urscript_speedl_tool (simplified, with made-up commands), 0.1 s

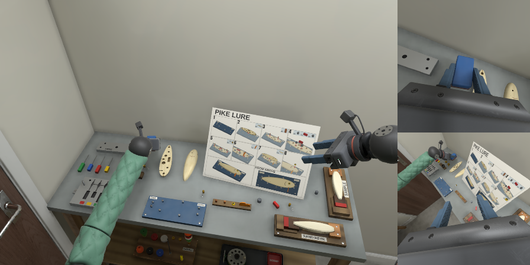R 306 635 598, -57 64 50, 66 0 75, 60. L -242 945 975, 1 62 78, 100 -1 -1, 40. Base. Camera 1879, -2 68 74, 100 3 0

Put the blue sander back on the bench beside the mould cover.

right: speedl(in_tool([0.000, 0.000, 0.000, 0.00, 0.00, 0.00]), a=5)
right: rq_move(116)
left: speedl(in_tool([-0.047, -0.075, 0.138, 0.22, 0.02, -0.10]), a=5)
left: rq_move(185)
set_base([0.000, 0.000, 0.00])
